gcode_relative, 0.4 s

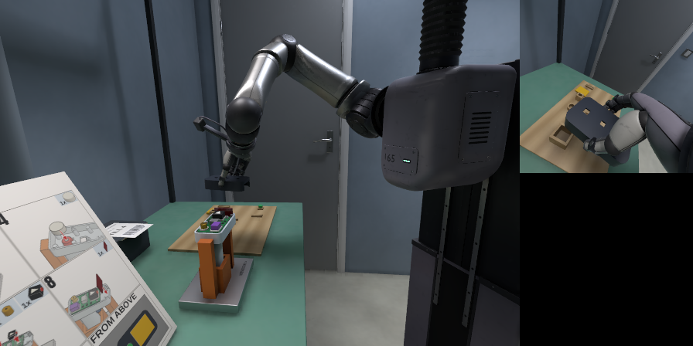R 441 -211 183, 37 -20 -91, -48 -88 0, 53, tips 13 5 105, 20 71 105, 5 70 105, -8 36 47. Base. Camera 499 407 329, -22 -95 -21, -97 23 -4

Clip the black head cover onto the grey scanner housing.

G91 G1 X6.7 Y25.0 Z3.6 A0.1 B-0.1 C15.9 S38.1
